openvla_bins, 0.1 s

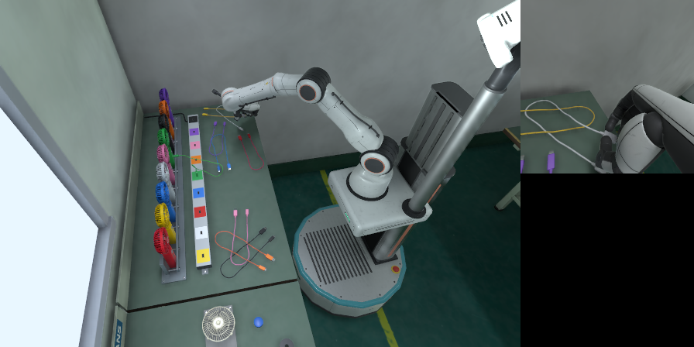R -95 -305 1654, -15 45 88, 63 -64 44, 1, tips 25 49 154, 26 82 157, 9 62 97, -14 58 87, -30 57 78. Base. Camera 1137, -1 -64 -77

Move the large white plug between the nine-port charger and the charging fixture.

116 128 124 127 121 116 1 128 128 128 128 128 128 128 128 128 128 128 128 128 128 128 128 128 128
